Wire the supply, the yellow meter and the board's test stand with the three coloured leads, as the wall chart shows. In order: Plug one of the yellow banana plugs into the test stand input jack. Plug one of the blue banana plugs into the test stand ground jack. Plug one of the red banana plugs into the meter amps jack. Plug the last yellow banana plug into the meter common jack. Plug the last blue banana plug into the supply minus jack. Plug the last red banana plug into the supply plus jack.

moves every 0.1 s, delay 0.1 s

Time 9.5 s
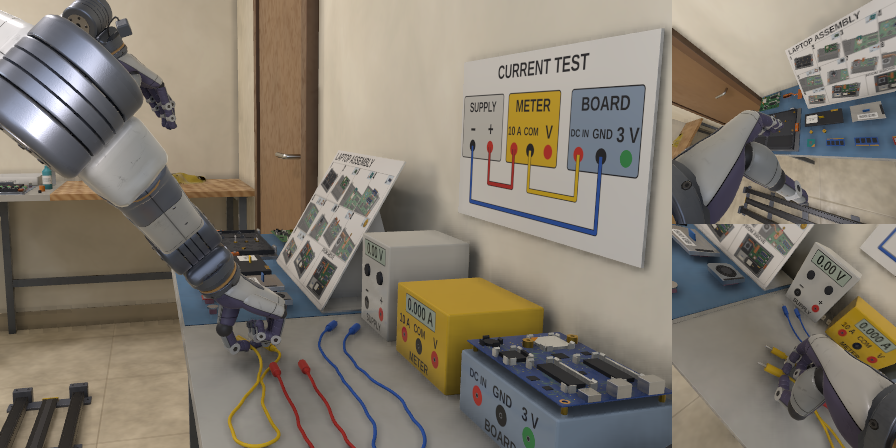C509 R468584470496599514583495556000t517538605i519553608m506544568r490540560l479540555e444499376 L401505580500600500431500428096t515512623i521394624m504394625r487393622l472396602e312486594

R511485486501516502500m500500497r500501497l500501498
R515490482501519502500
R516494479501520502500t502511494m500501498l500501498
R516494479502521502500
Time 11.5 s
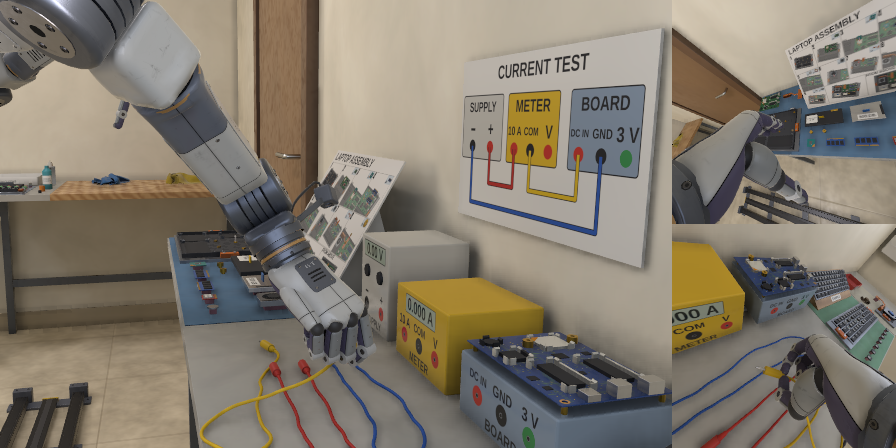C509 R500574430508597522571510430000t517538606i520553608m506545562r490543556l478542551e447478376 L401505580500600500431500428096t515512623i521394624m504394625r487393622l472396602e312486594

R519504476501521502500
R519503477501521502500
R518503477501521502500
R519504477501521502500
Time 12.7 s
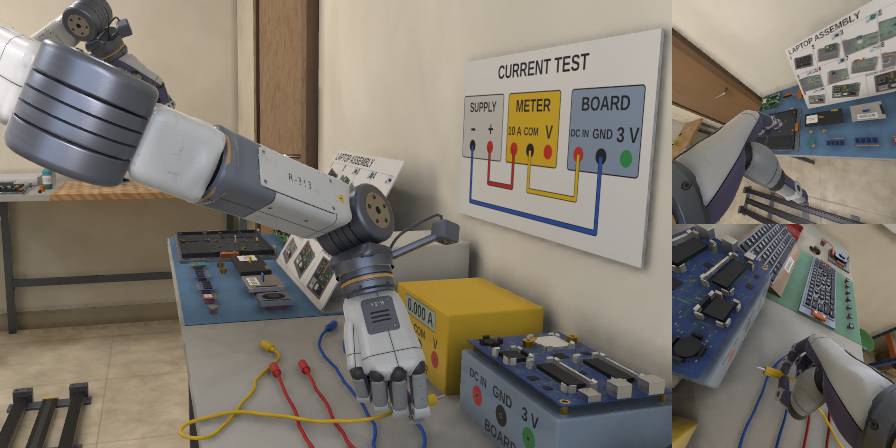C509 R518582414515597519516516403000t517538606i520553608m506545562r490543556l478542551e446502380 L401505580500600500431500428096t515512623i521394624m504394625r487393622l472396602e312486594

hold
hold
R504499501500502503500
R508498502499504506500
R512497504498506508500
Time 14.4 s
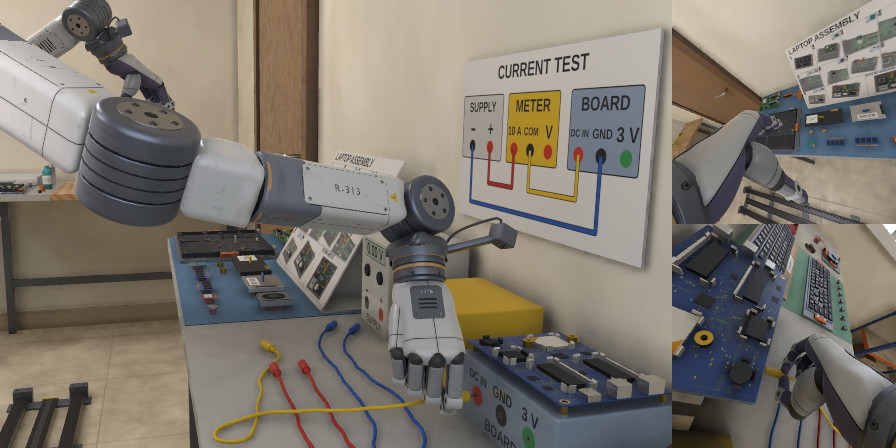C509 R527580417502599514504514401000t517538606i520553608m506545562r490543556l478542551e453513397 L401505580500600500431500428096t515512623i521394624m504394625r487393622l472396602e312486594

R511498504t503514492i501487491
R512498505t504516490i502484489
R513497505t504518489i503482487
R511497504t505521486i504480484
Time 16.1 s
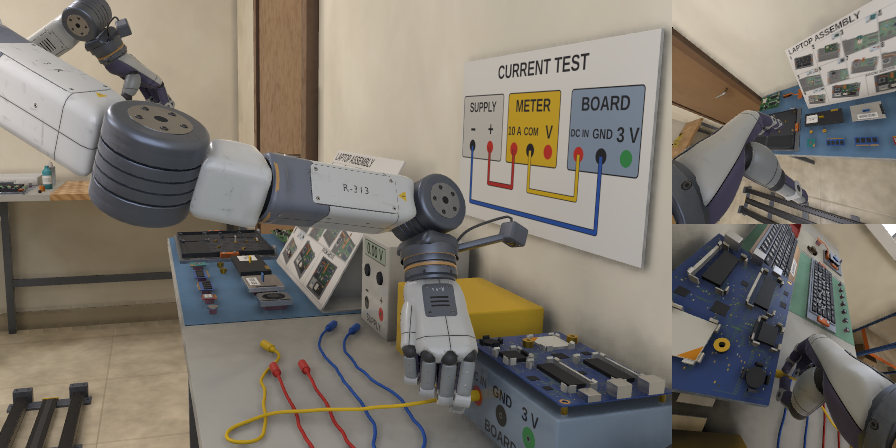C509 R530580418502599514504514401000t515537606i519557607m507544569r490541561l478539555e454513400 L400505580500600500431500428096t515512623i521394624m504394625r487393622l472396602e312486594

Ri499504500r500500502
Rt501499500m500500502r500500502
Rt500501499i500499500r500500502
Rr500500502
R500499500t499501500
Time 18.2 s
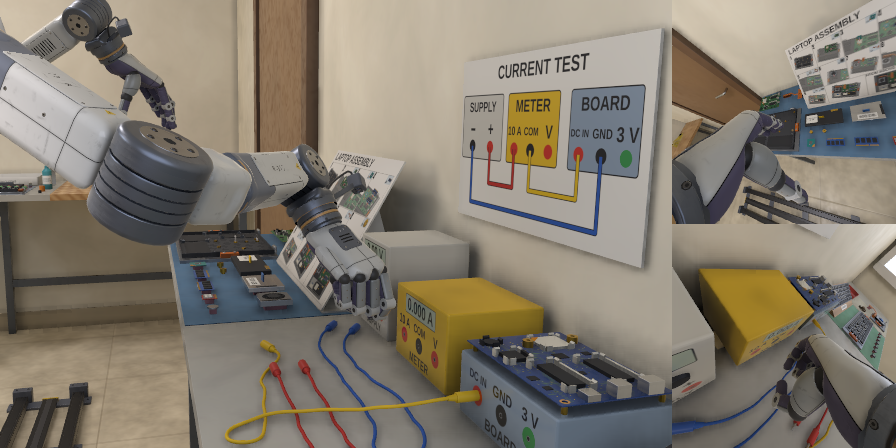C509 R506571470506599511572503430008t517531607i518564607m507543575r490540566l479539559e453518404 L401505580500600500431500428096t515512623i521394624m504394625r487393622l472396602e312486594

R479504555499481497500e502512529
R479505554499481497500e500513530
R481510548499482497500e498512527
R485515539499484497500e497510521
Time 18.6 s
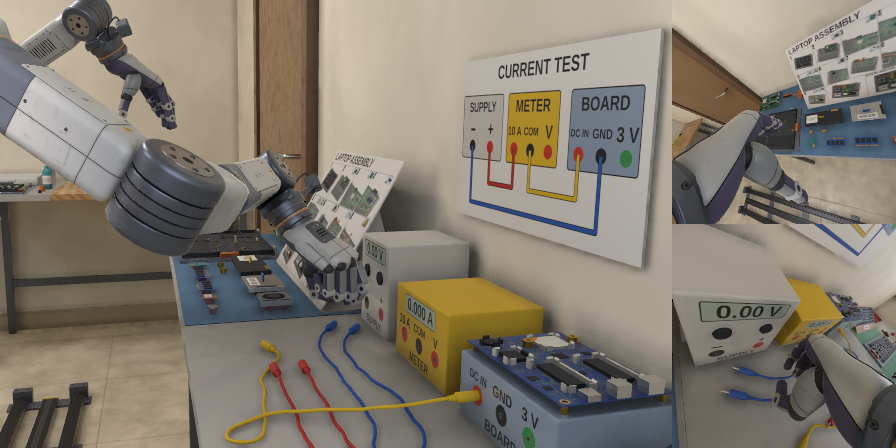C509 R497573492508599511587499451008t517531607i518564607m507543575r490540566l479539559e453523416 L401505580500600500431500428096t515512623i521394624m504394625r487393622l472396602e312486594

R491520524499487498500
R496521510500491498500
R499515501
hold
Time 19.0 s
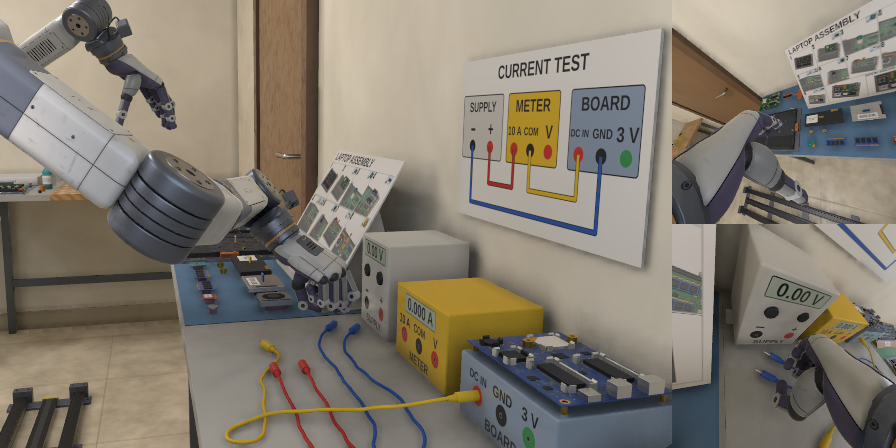C509 R494581500509599511594496466008t517531607i518564607m507543575r490540566l479539559e452526421 L401505580500600500431500428096t515512623i521394624m504394625r487393622l472396602e312486594

hold
hold
hold
hold
R500506500
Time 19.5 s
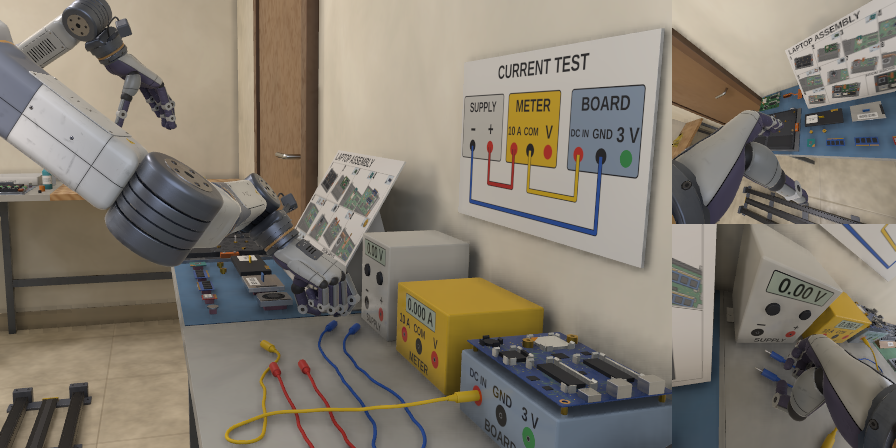C509 R494581500509599512594495466008t517531607i518564607m507543575r490540566l479539559e452527421 L401505580500600500431500428096t515512623i521394624m504394625r487393622l472396602e312486594

R499512500
R499514500
R500512500
R500510500
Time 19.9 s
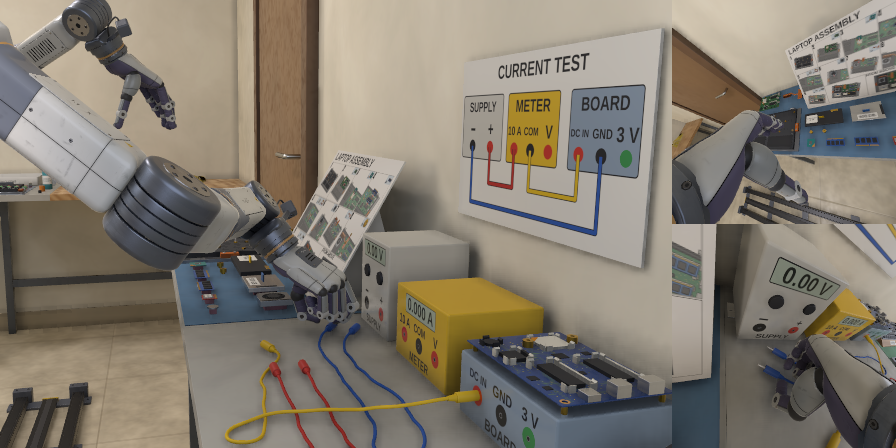C509 R494585500509599512594496466008t517531607i518564607m507543575r490540566l479539559e451528421 L401505580500600500431500428096t515512623i521394624m504394625r487393622l472396602e312486594

R500510500
hold
hold
hold
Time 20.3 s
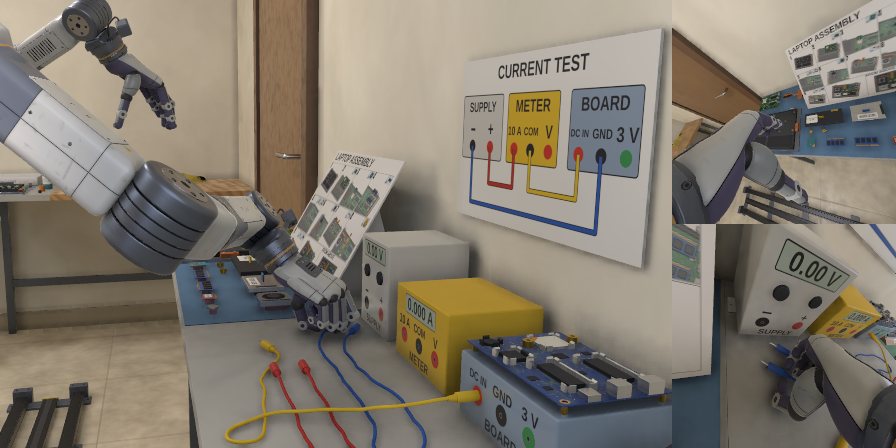C509 R494588500509599512594495466008t517531606i518564607m507543575r490540566l479539559e450529422 L400505580500600500431500428096t515512623i521394624m504394625r487393622l472396602e312486594

Rt500504500i500496500
hold
Ri500495500
R500501500t500502500i500495500
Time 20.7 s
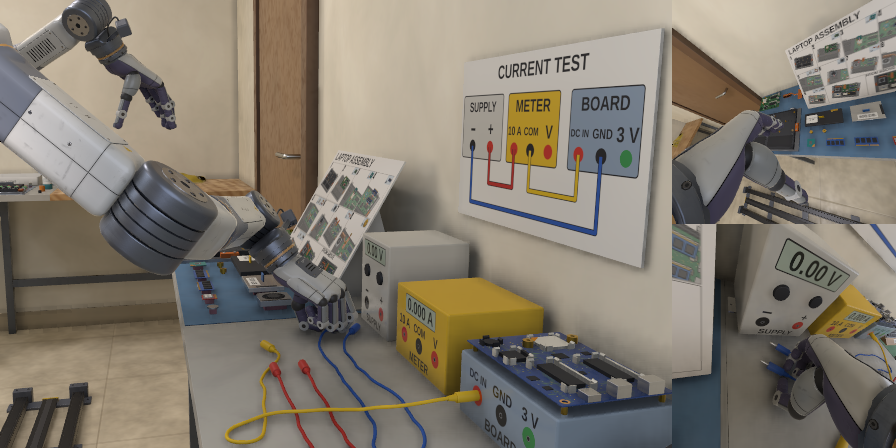C509 R494588500509599512594496466003t517534606i518560608m507543575r490540566l479539559e450529422 L400505580500600500431500428096t515512623i521394624m504394625r487393622l472396602e312486594

hold
Rt500497500i501495500
R500501500i501495500
Rt500498500i500499500
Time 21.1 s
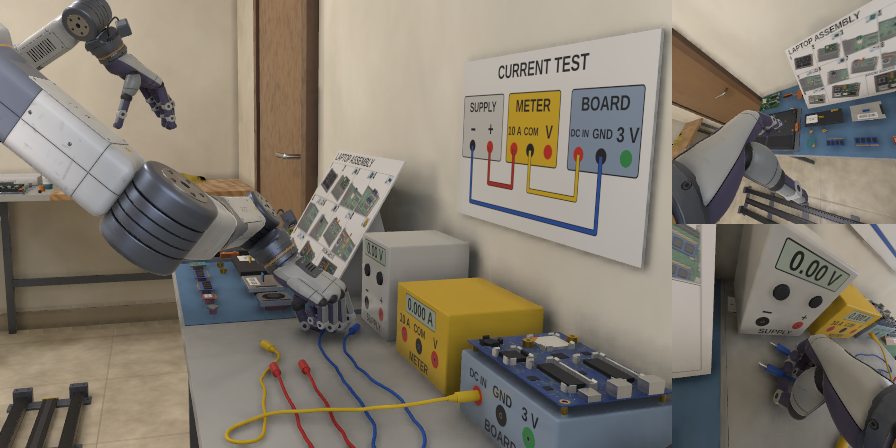C509 R494588500509599512594496466000t517534606i519555608m507543575r490540566l479539559e450529422 L401505580500600500431500428096t515512623i521394624m504394625r487393622l472396602e312486594

Rt501508496i501493495m500500498r500500499l500500499
Rt502518491i503486489m500500497r500500497l501501498
Rt503523486i505481484m500500497l501501497
Rt503519489i504484489m500500497r500500497
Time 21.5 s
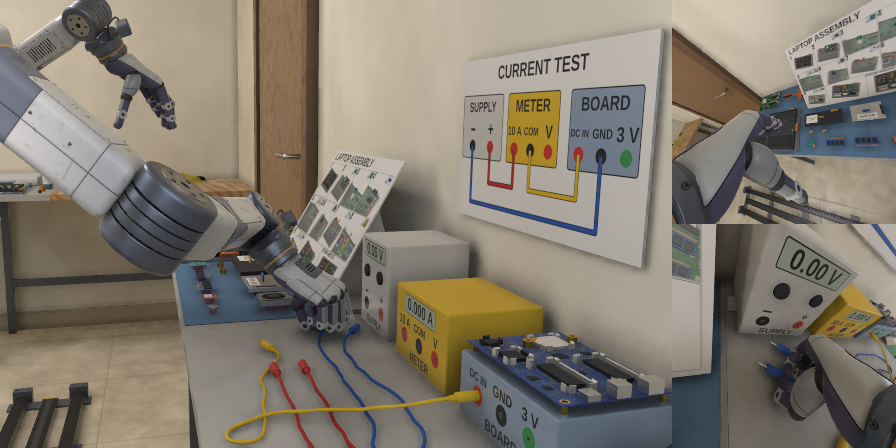C509 R494588500509599512594496466000t517537605i519552606m507544572r490540564l479539558e450529422 L401505580500600500431500428096t515512623i521394624m504394625r487393622l472396602e312486594

R500495500500501500500t502514493i503487493m500500497r500500497l501500498
R500485500500502500500t502510496i502491496m500500497r500500497l500500498
R502477496501503500500m500500497r500500497l500500498
R504476489502505500500t502511494i502490494m500500497r500500497l500500498
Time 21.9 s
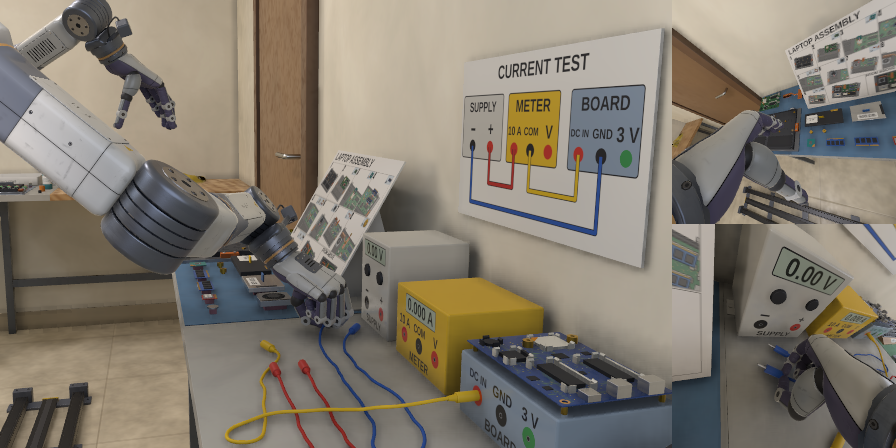C509 R494586500509599512594496465000t517537606i519552607m507544569r490540561l479540555e450529422 L401505580500600500431500428096t515512623i521394624m504394625r487393622l472396602e312486594

R507480476503509500500e505488481
R510486462503512500500m500500497r500501498l500501498
R513490451504514500500
R514492446505516501500
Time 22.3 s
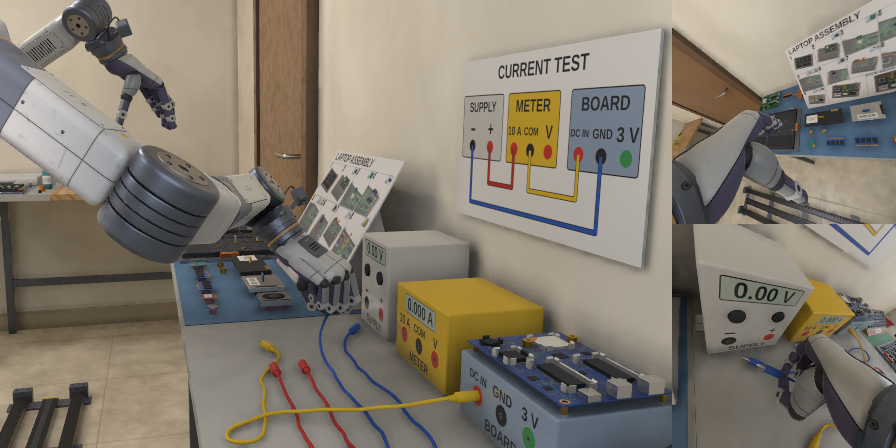C509 R497578489511598514588497453000t517537606i520552607m507544565r490540558l479540552e452525415 L401505580500600500431500428096t515512623i521394624m504394625r487393622l472396602e312486594

R516492444505517500500m500501498r499501499l500501499
R515493445504516500500e498477463
R515494445504516500500
R516494445504516500500r500501499
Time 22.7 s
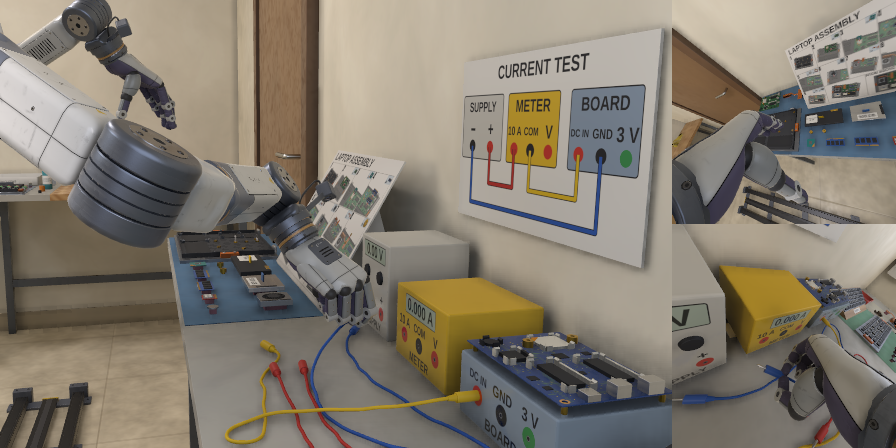C509 R503575468514597518576501435000t517537606i520552607m507545563r490541557l478541551e451518399 L401505580500600500431500428096t515512623i521394624m504394625r487393622l472396602e312486594

R516496443504516501500
R516498442504516501500
R515500444505516500500
R515501444504515500500
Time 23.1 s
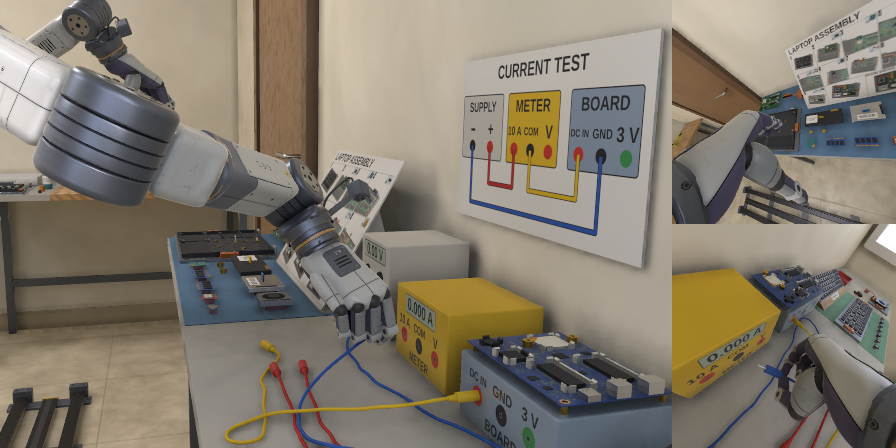C509 R510573446518596521560506420000t517537606i520552607m507545563r490542556l478542551e449507386 L401505580500600500431500428096t515512623i521394624m504394625r487393622l472396602e312486594

R515502444504515500500
R516504444504515500500
R516506444504515500500
R516506444504514500500
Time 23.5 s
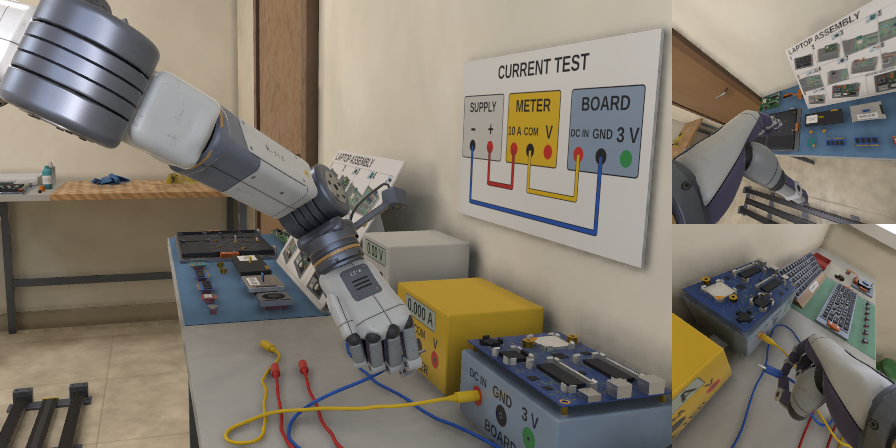C509 R516575424522595522542511410000t517537606i520552607m507545563r490542556l478542551e447494378 L401505580500600500431500428096t515512623i521394624m504394625r487393622l472396602e312486594

R515506448504514500500t502513493i502489493r500501499
R515508456504513500500t502512494
R515512470503511500500i502490494
R514516485502508500500
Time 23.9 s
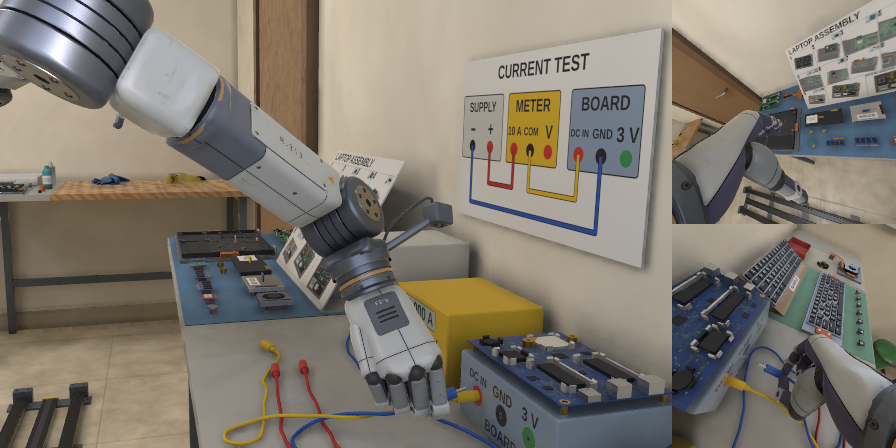C509 R523577405526594523525517405000t517537606i519552607m507545563r490543556l478542551e447486376 L400505580500600500431500428096t515512623i521394624m504394625r487393622l472396602e312486594

R510514498501505500500t502513493i503489493
R506508501t501512494i502490494
hold
hold
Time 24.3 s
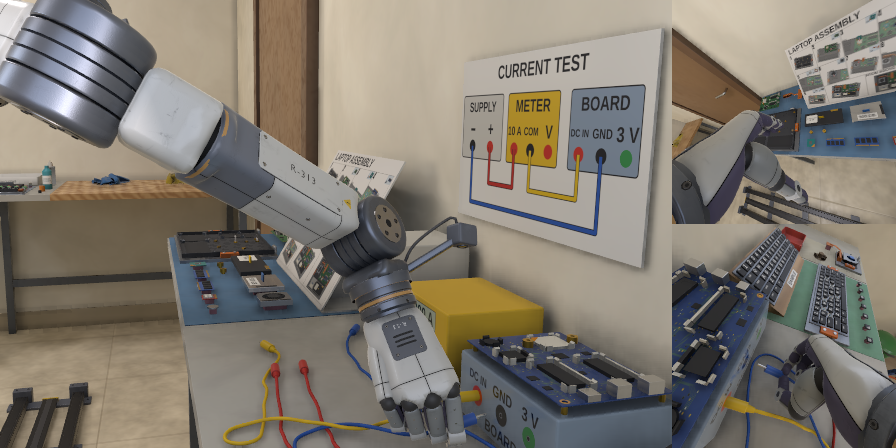C509 R527582403528593523519518404000t517537606i519552607m507545563r490543556l478542551e447494377 L401505580500600500431500428096t515512623i521394624m504394625r487393622l472396602e312486594

Rt502512494i502489494
hold
hold
R500499500499501504500
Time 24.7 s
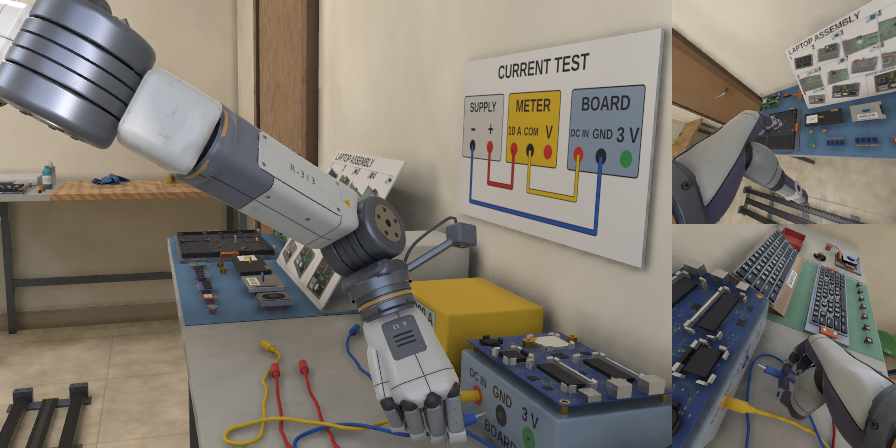C509 R527582403528593523519518404000t517537606i519552608m507545563r490543556l478542551e447494377 L401505580500600500431500428096t515512623i521394624m504394625r487393622l472396602e312486594

R501498500498501508500
R502497501497500512500e505513511
R502497501496500513500
R502497501496500512500
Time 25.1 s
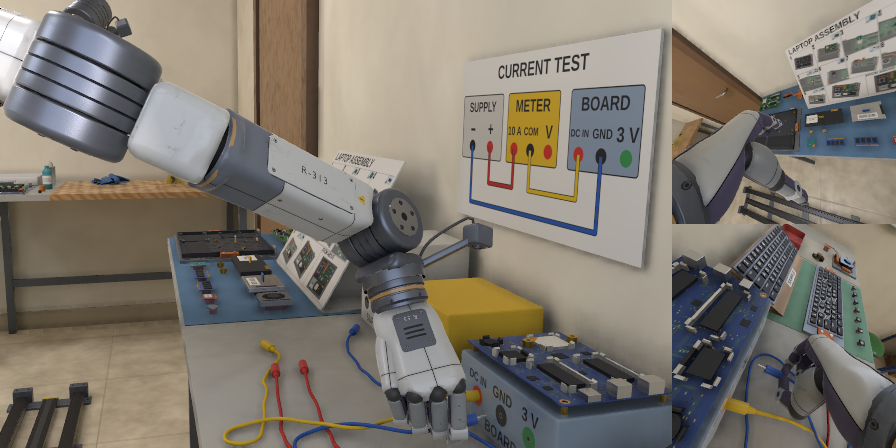C509 R527581403517597520517517403000t517537606i519552608m507545563r490543556l478542551e448497379 L401505580500600500431500428096t515512623i521394624m504394625r487393622l472396602e312486594

R501498501497500510500
R503498501
R505499501
R506500502500500501500
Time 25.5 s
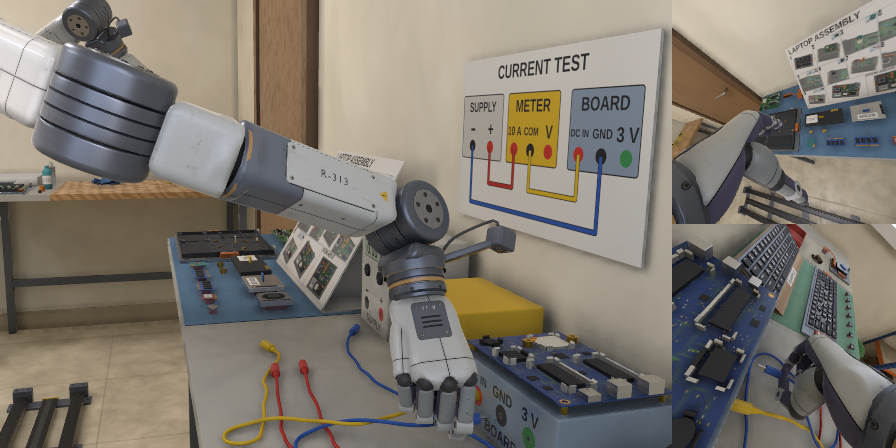C509 R527580404506598517515516402000t517537606i519552608m507545563r490543556l478542551e450502384 L401505580500600500431500428096t515512623i521394624m504394625r487393622l472396602e312486594

R506500502
R506500502500500500500
R506500501
R507500502
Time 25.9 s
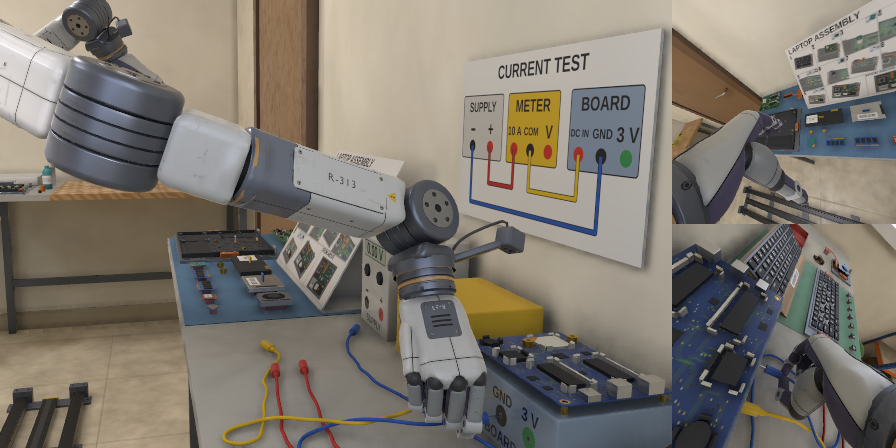C509 R529580404506598517515516402000t517537606i519552608m507545563r490543556l478542551e451504387 L401505580500600500431500428096t515512623i521394624m504394625r487393622l472396602e312486594

R508500503
R510499504
R512498504t503514492i503487492
R512498505t503516490i503485490
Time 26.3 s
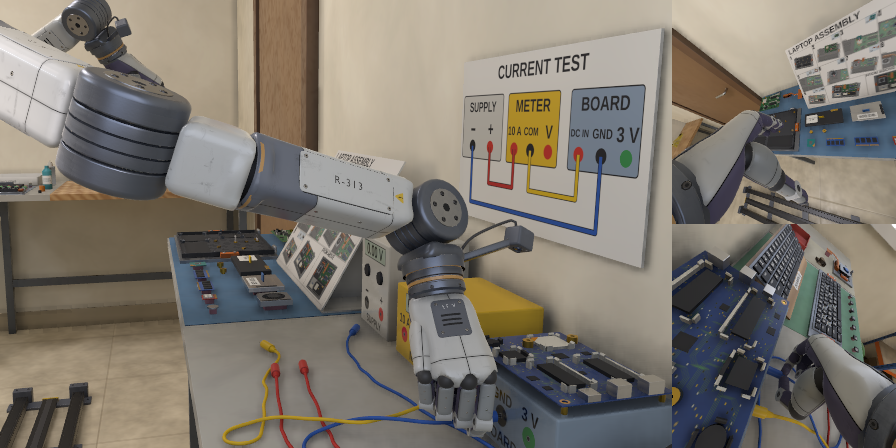C509 R532580405505599516514515402000t516537607i519552608m507545563r490543556l478542551e452506390 L400505580500600500431500428096t515512623i521394624m504394625r487393622l472396602e312486594

R513497505t504518488i504483487
R511498505t504521486i504481485
R510498505t505523484i505479483
Rt505524482i506477481
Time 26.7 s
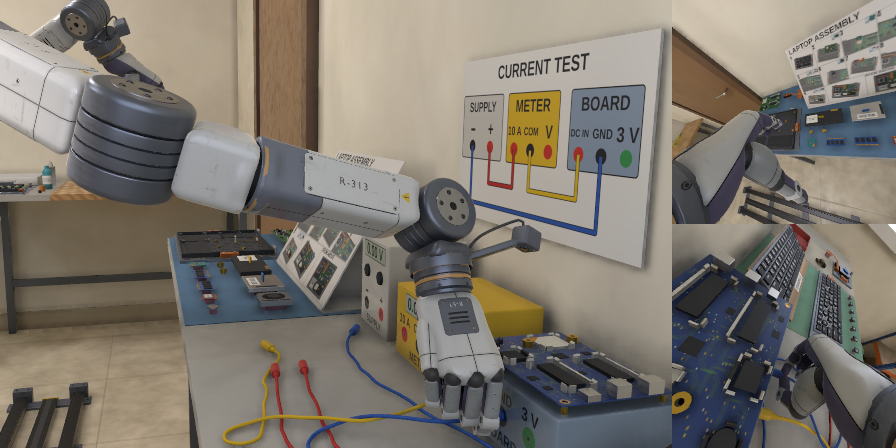C509 R533580405505599516514515402000t516538607i519553608m507545563r490543556l478542551e453508393 L400505579500600500431500428096t515512623i521394624m504394625r487393622l472396602e312486594

Rt506524481i506476480
hold
R508498504
R504499502
R502499501
R499500501
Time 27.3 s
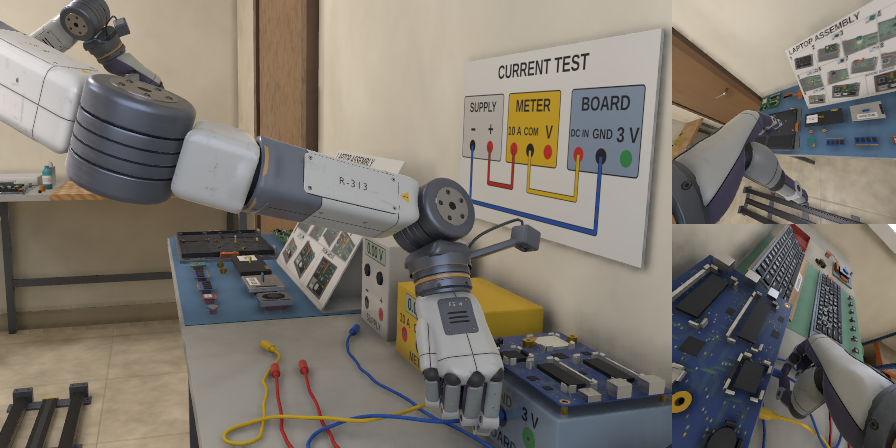C509 R533580405505599516514515402000t516539607i519553609m507545563r490543556l478542551e453507393 L400505579500600500431500428096t515512623i521394624m504394625r487393622l472396602e312486594

R499500501t505522483i505479482m500500501r500500501
Rt503511493i502490492m500498503r500499504l500500503
Rt502498499i500505498m500499506r500498509l501498506
Rt501492500i498511500m500498508r500499506l501498507
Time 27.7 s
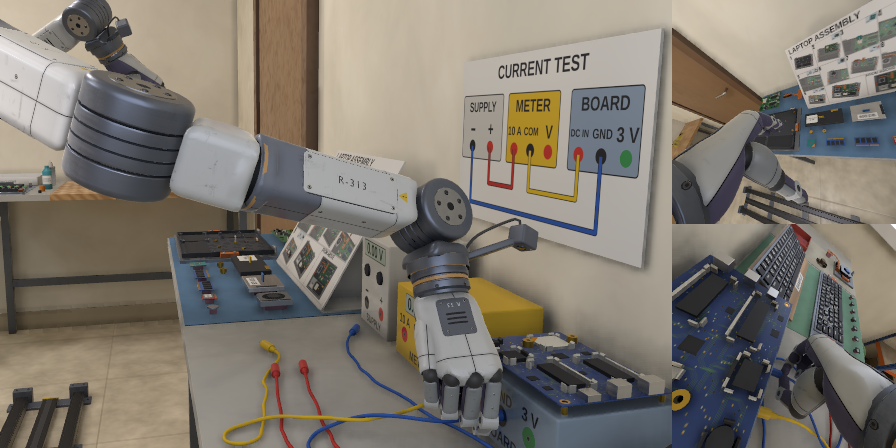C509 R533580405506598517515516402000t517538607i519552608m507544564r490542557l478541552e452507391 L401505580500600500431500428096t515512623i521394624m504394625r487393622l472396602e312486594

Rt500491500i498511500m499499507
Rt500492501m499501506r500500502l500499503
Rt500498500i500502500
Ri500499500
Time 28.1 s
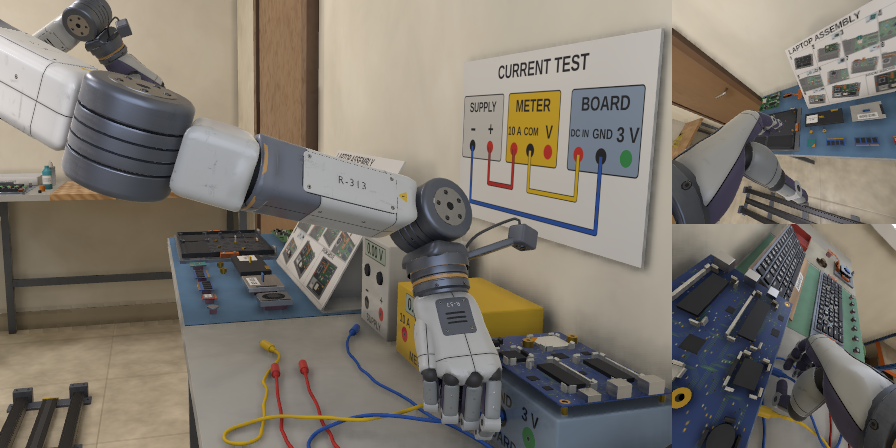C509 R533580406506598517515516402008t517530607i518564608m506542573r490541564l479539559e452507391 L401505580500600500431500428096t515512623i521394624m504394625r487393622l472396602e312486594

Rr500499501
Rr500499501
R499495499
R498486498
R495480499500498500500t500498500i500502500
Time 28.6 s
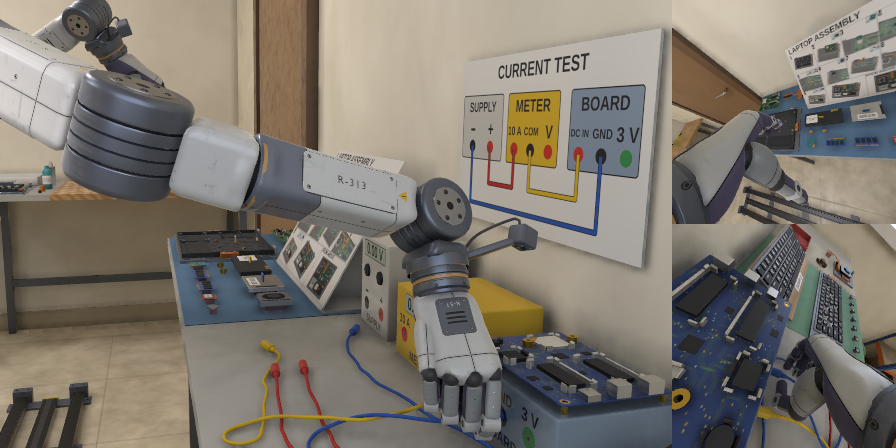C509 R533579405506598517515516402008t518530607i518563608m506544574r490540566l479539560e452506391 L401505580500600500431500428096t515512623i521394624m504394625r487393622l472396602e312486594

R493481502500494499500
R491487507500488499500
R489493511500484498500
R488497514500481498500
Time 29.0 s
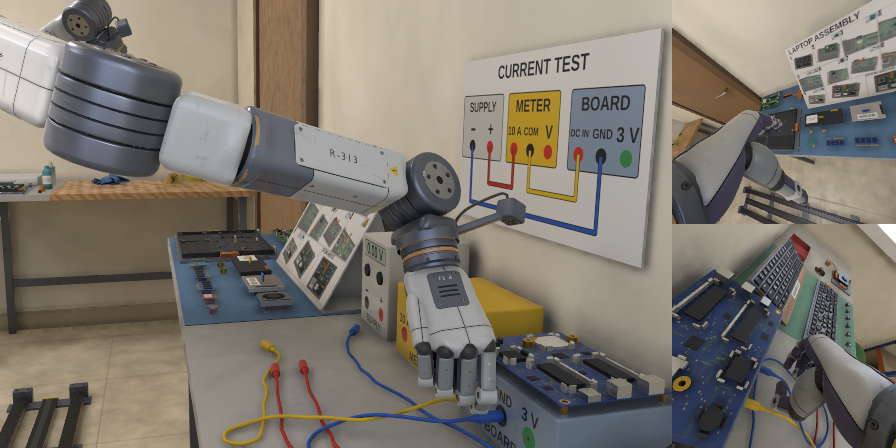C509 R531573406506598517520515403011t517529607i518565608m506544575r490540566l479539560e451500385 L401505580500600500431500428096t515512623i521394624m504394625r487393622l472396602e312486594

R488498515500480498500
R488498515500480498500
R488498514501480498500
R487498515501480498500
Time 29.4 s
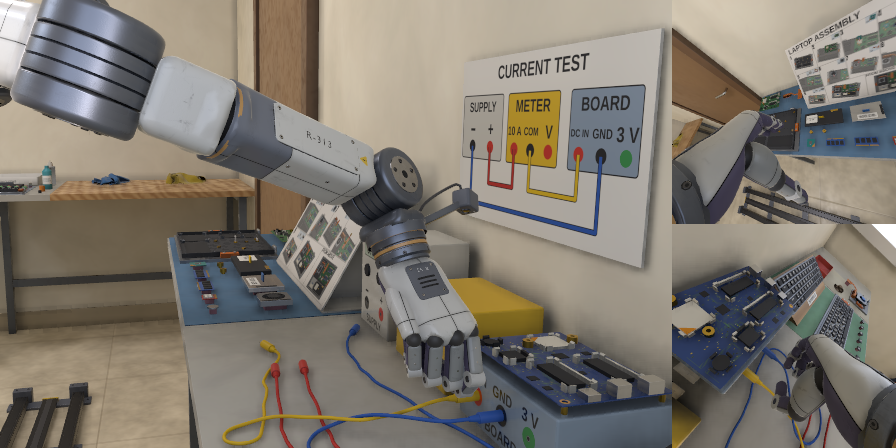C509 R526572412504598518547514413011t517529607i518565608m506544575r490540566l479539560e449492379 L401505580500600500431500428096t515512623i521394624m504394625r487393622l472396602e312486594

R487499515500480498500
R488499515500480498500
R489498514500480498500
R488498514500480498500
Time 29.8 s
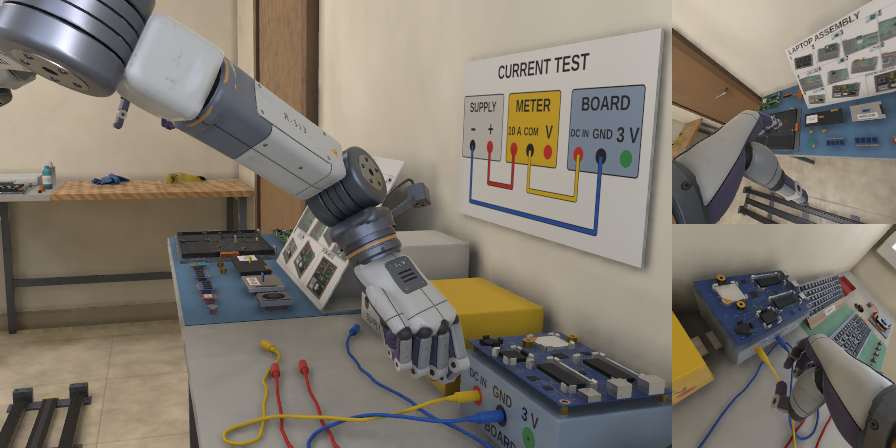C509 R521571417502598519567512426011t517529607i518565608m506544575r490540566l479539560e447483376 L401505580500600500431500428096t515512623i521394624m504394625r487393622l472396602e312486594

R487498515500480498500
R488498515501480498500
R488499515501480498500
R488499515500480498500
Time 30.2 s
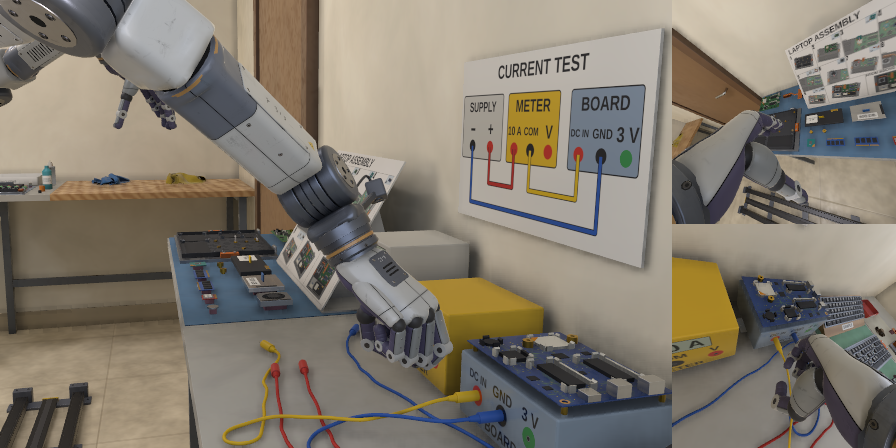C509 R516570423500598519586510450011t517529607i518565608m506544575r490540566l479539560e447475375 L401505580500600500431500428096t515512623i521394624m504394625r487393622l472396602e312486594

R486500516500480498500
R486500516500480498500
R486500516500480498500
R486501517500480498500
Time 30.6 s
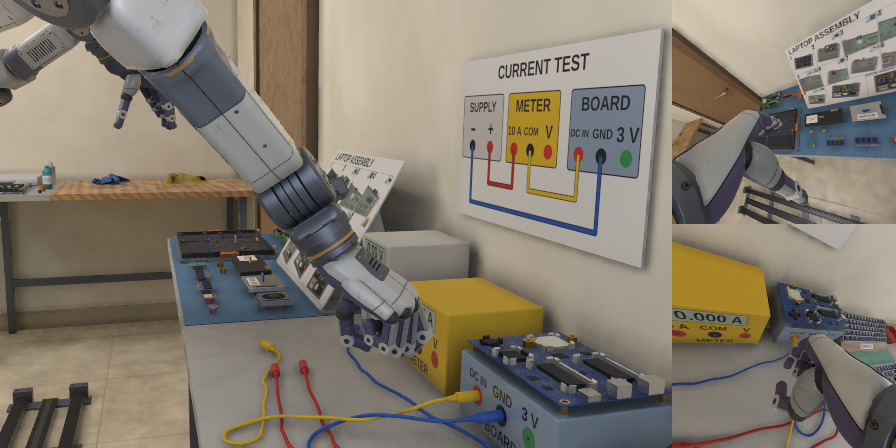C509 R510570429497598518597507475011t517529607i518565608m506544575r490540566l479539560e447470375 L401505580500600500431500428096t515512623i521394624m504394625r487393622l472396602e312486594

R486502518501481498500
R486502518501480498500
R486502519500480497500
R485502518500480497500
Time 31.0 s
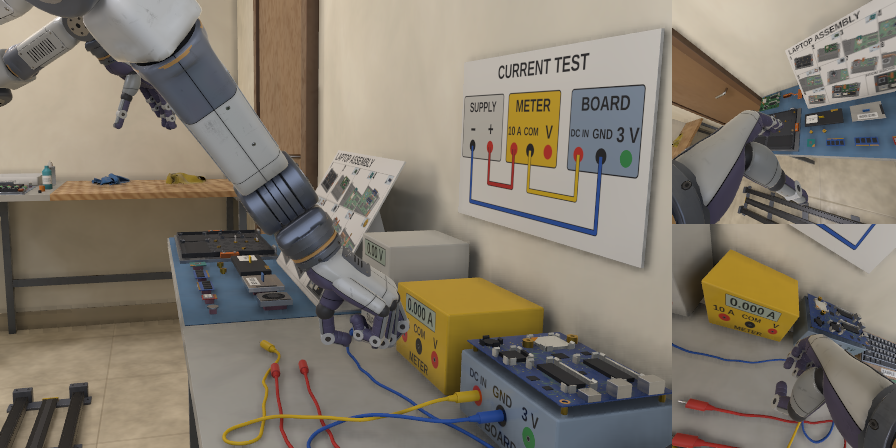C509 R504571436495598518600505502011t517529607i518565608m506544575r490540566l479539560e446468375 L401505580500600500431500428096t515512623i521394624m504394625r487393622l472396602e312486594

R485503519500480498500
R485502519500480498500
R485502519500480498500
R485503519501480498500
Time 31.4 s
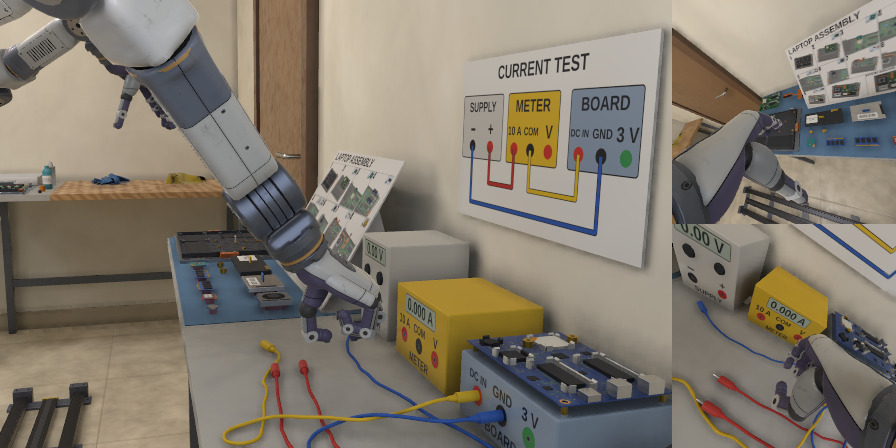C509 R498572444494599516596501529011t517529607i518565608m506544575r490540566l479539560e447469375 L401505580500600500431500428096t515512623i521394624m504394625r487393622l472396602e312486594

R485503519501480498500
R485503519501480498500
R485504518500480498500
R488508516500481498500
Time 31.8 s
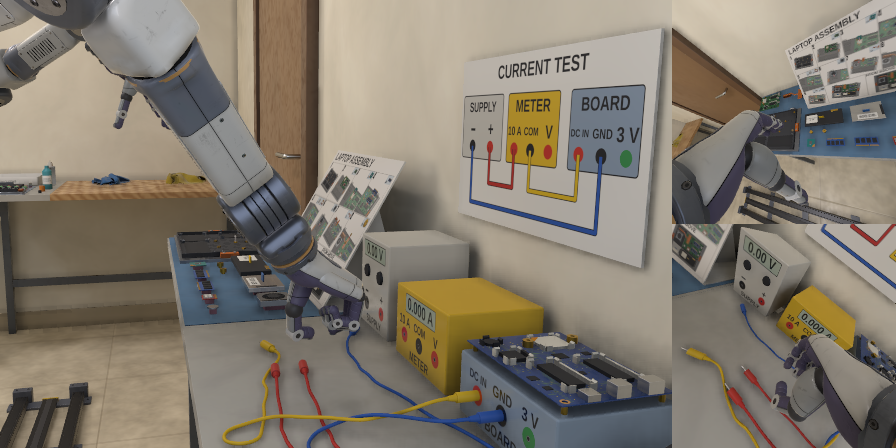C509 R492573451493599515584498554011t517529607i518565608m506544575r490540566l479539560e447471376 L401505580500600500431500428096t515512623i521394624m504394625r487393622l472396602e312486594

R491515511500482498500
R496519506500485498500
R499518502500488499500
R501512500500492499500
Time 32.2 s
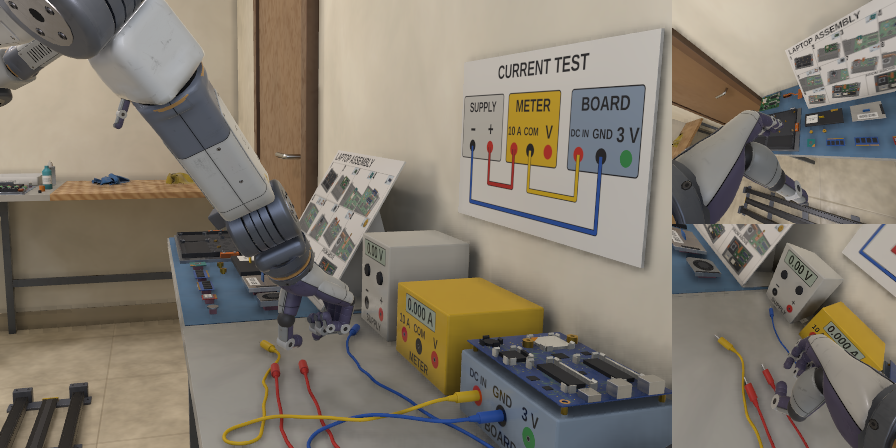C509 R488578455492599513569496573011t517529607i518565608m506544575r490540566l479539560e448477376 L401505580500600500431500428096t515512623i521394624m504394625r487393622l472396602e312486594

hold
R500501500
hold
hold
